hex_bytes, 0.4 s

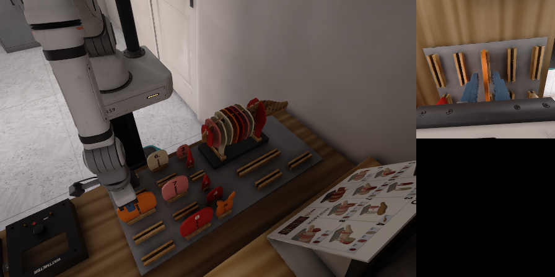R -209 620 305, 0 100 0, -54 0 84, 24. Base. Camera 1495, 2 74 67, 100 -3 0

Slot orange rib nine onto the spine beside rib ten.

800800800800800800FF9800800800
